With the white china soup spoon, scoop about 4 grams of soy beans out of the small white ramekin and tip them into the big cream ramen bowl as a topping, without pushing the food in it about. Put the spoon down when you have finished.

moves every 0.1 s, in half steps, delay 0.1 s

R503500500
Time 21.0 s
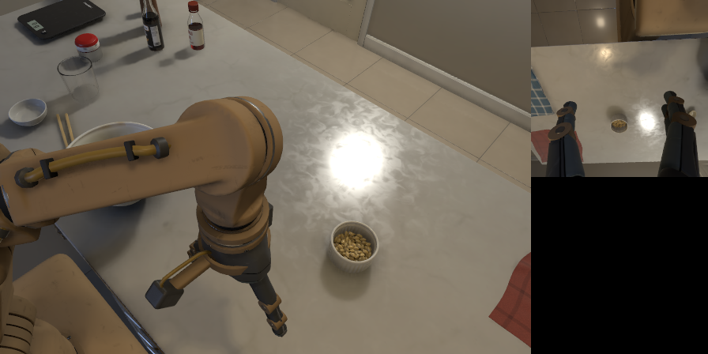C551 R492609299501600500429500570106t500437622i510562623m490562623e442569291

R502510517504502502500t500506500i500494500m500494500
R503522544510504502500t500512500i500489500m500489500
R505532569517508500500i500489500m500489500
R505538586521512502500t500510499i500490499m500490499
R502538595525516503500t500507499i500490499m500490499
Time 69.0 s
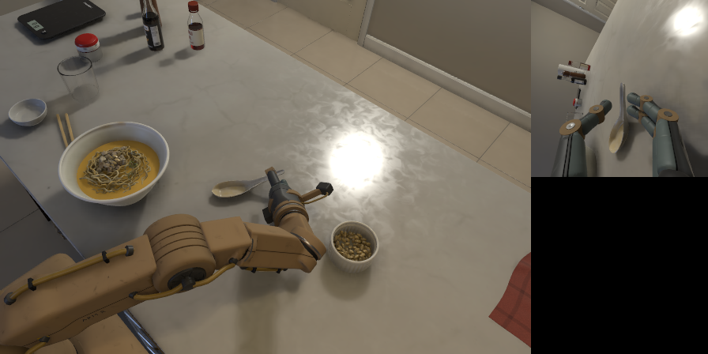C551 R508662379487539591546584471019t500483622i510516623m490516623e474611310

hold
hold
hold
hold
hold
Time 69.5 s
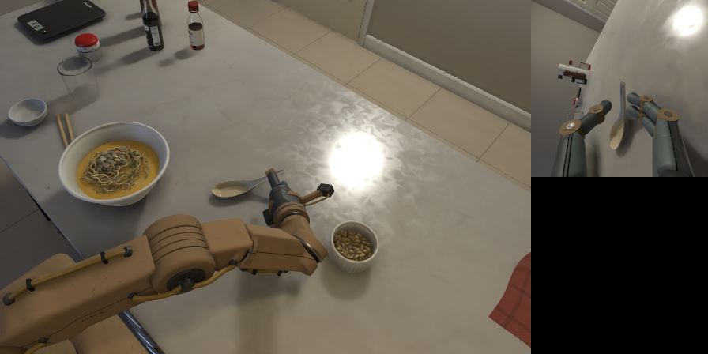C551 R508662378487539591546584471019t500483622i510516623m490516623e474611310

hold
R503472494t500497500i500503500m500503500
R505444490t500492500i500508500m500508500
R503434486t500487500i500513500m500514500
R503432486t500483500i500517500m500517500
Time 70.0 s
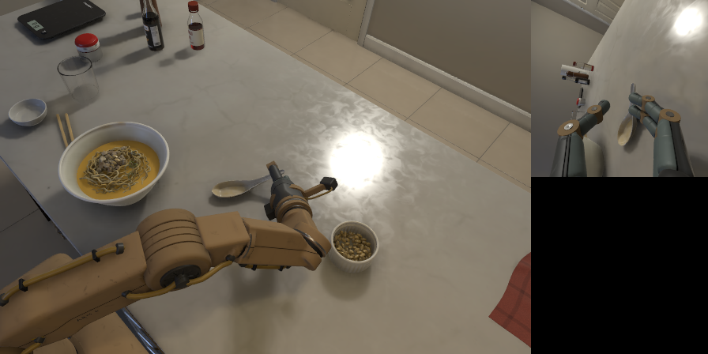C551 R509652377487539591546584471031t500477622i510522623m490522623e473604308

R502438487t500481500i500519500m500519500
R502446490t500481500i500519500m500519500
R503456492t500487500
R502466493
R502480496
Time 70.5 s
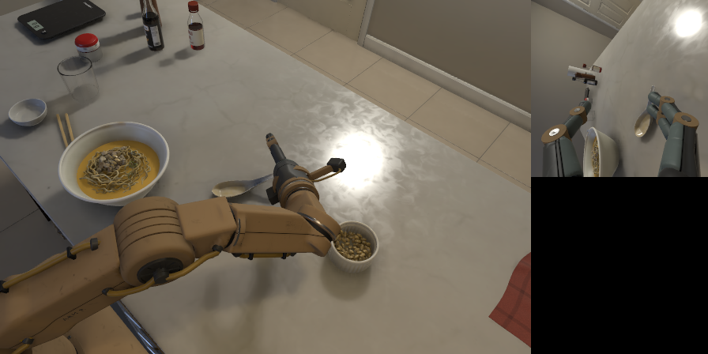C551 R509639374487539591546584471075t500455622i510544623m490544624e470597306

hold
hold
hold
hold
hold
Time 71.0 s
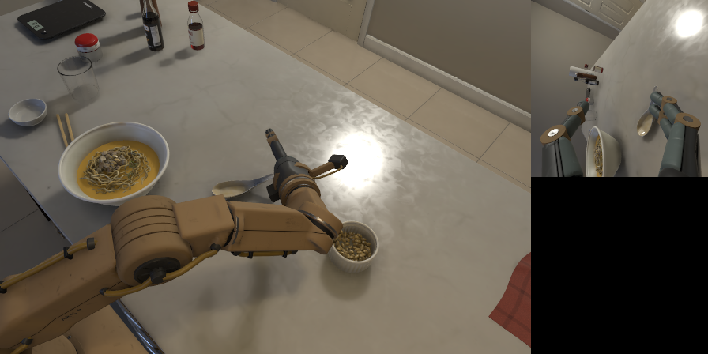C551 R509637374487539591546584471078t500453622i510545623m490546624e470595305

hold
hold
hold
hold
hold
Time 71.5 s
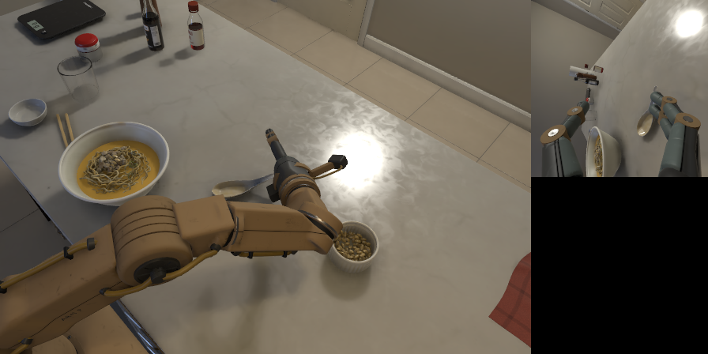C551 R509637374487539591546584471078t500453622i510545623m490546624e470595305

hold
hold
hold
hold
hold
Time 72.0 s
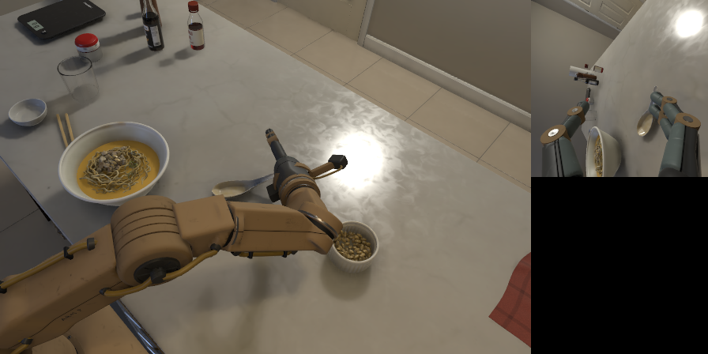C551 R509637374487539591546584471078t500453622i510545623m490546624e470595305

hold
hold
hold
hold
hold
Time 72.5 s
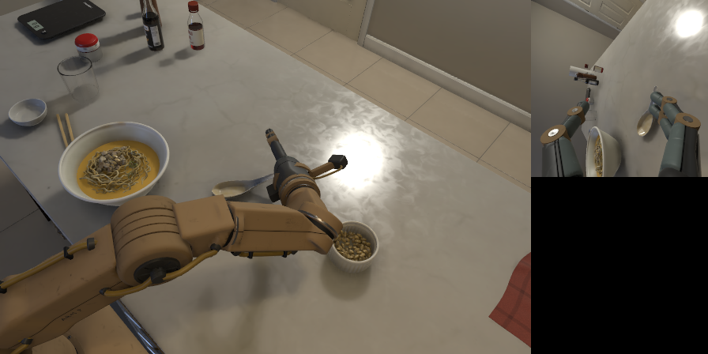C551 R509637374487539591546584471078t500453622i510545623m490546624e470595305

hold
hold
hold
hold
hold
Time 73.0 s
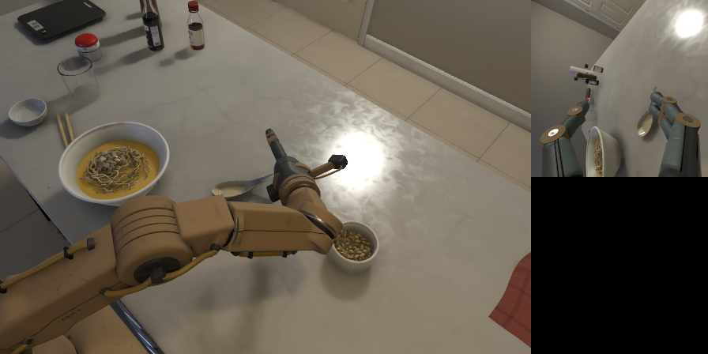C551 R509637374487539591546584471078t500453622i510545623m490546624e470595305

hold
hold
hold
hold
hold
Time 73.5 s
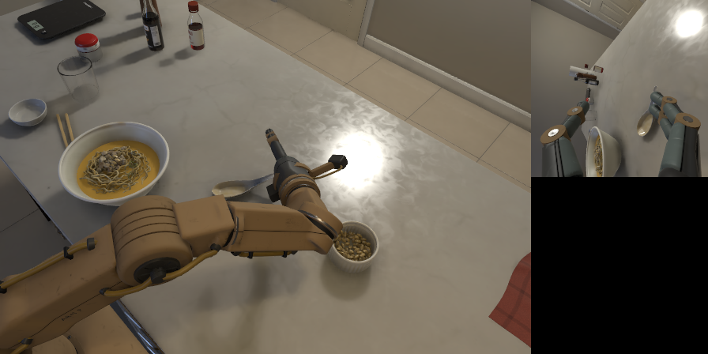C551 R509637374487539591546584471078t500453622i510545623m490546624e470595305

hold
hold
hold
hold
hold
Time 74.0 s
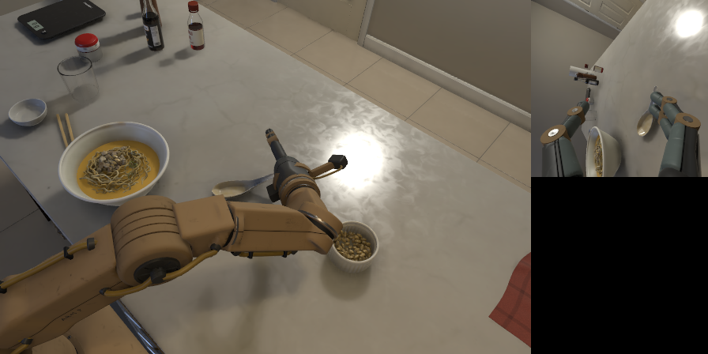C551 R509637374487539591546584471078t500453622i510545623m490546624e470595305

hold
hold
hold
hold
hold
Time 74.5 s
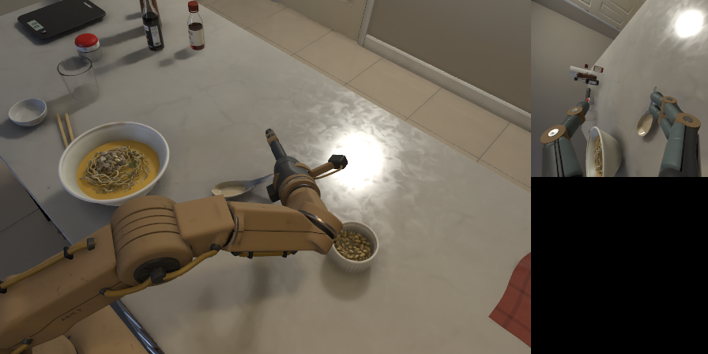C551 R509637374487539591546584471078t500453622i510545623m490546624e470595305

hold
hold
hold
hold
hold
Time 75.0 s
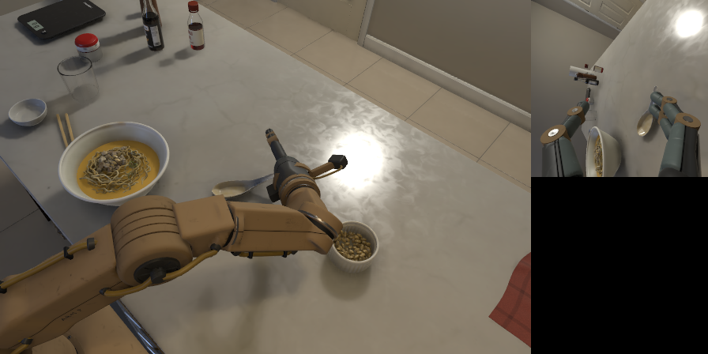C551 R509637374487539591546584471078t500453622i510545623m490546624e470595305

hold
hold
hold
hold
hold
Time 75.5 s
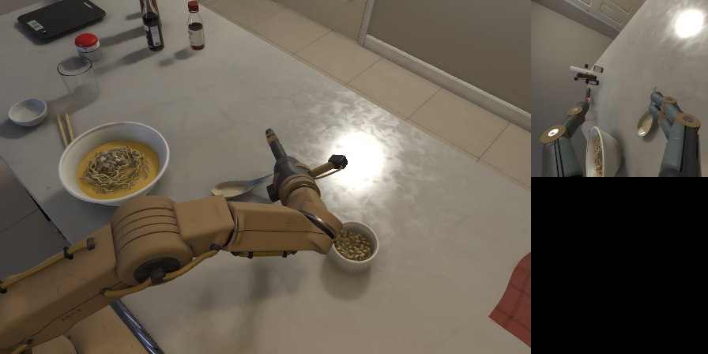C551 R509637374487539591546584471078t500453622i510545623m490546624e470595305

hold
hold
hold
hold
hold
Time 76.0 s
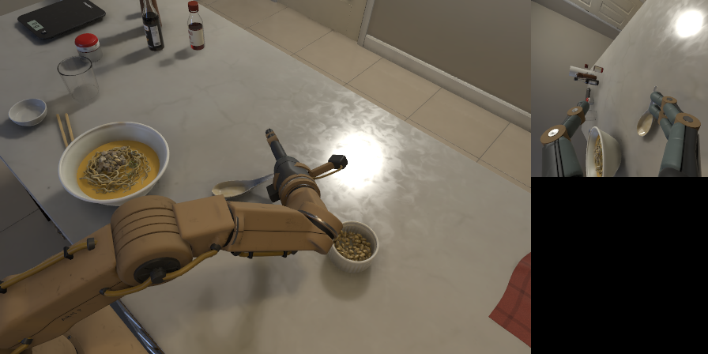C551 R509637374487539591546584471078t500453622i510545623m490546624e470595305

done
